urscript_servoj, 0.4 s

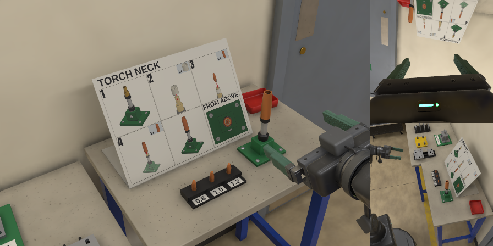R joints -73 26 99 -77 86 -71, 409 342 1166, 90 -36 -23, 29 92 -26, 110. Torso joints 421. Camera 157 820 1574, 60 -53 -60, -68 -73 -3
servoj([-1.2686, 0.4463, 1.7248, -1.3360, 1.4977, -1.2424])
rq_move(0)
set_torso([0.421])

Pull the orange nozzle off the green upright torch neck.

servoj([-1.1302, 0.4476, 1.6691, -1.1413, 1.4253, -1.0596])
rq_move(30)
